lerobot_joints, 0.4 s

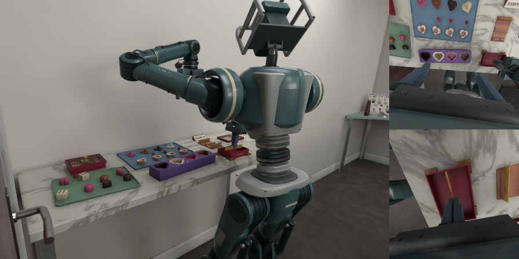R joints 55 41 -72 125 -114 95 -21, 336 -121 931, -1 6 -100, 99 14 0, 2. L joints 110 45 -78 119 116 -105 79, 342 155 1201, 0 0 -100, 0 -100 0, 110. Torso joints 464. Base. Camera -606 690 1331, 83 -50 -25, -51 -86 3
{"right_j1.pos": 54.5, "right_j2.pos": 41.5, "right_j3.pos": -72.4, "right_j4.pos": 124.7, "right_j5.pos": -114.5, "right_j6.pos": 95.2, "right_j7.pos": -20.9, "right_grip.pos": 2, "left_j1.pos": 110.1, "left_j2.pos": 45.0, "left_j3.pos": -78.4, "left_j4.pos": 118.8, "left_j5.pos": 115.7, "left_j6.pos": -104.8, "left_j7.pos": 78.8, "left_grip.pos": 100, "t1.pos": 464.5, "forward.pos": 0.0, "left.pos": 0.0, "turn_left.pos": 0.0}

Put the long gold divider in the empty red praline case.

{"right_j1.pos": 54.5, "right_j2.pos": 39.6, "right_j3.pos": -74.3, "right_j4.pos": 123.7, "right_j5.pos": -116.7, "right_j6.pos": 96.7, "right_j7.pos": -19.7, "right_grip.pos": 3, "left_j1.pos": 110.1, "left_j2.pos": 45.0, "left_j3.pos": -78.4, "left_j4.pos": 118.8, "left_j5.pos": 115.7, "left_j6.pos": -104.8, "left_j7.pos": 78.8, "left_grip.pos": 100, "t1.pos": 464.5, "forward.pos": -0.1, "left.pos": 0.1, "turn_left.pos": 0.0}
